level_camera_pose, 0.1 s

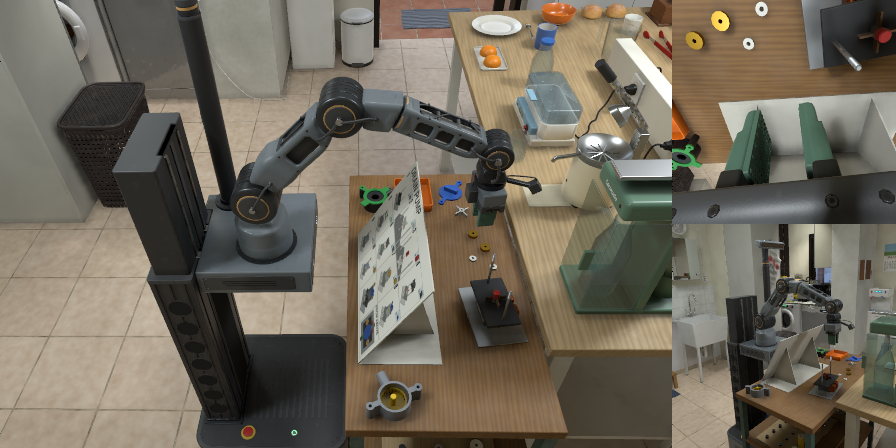R 313 865 927, 1 100 0, 8 0 -100, 27. Base. Camera 1964, -3 69 73, 100 4 0
R578716482501600500508500400027 B500500500

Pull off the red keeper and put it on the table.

R581718466501600500509500400027
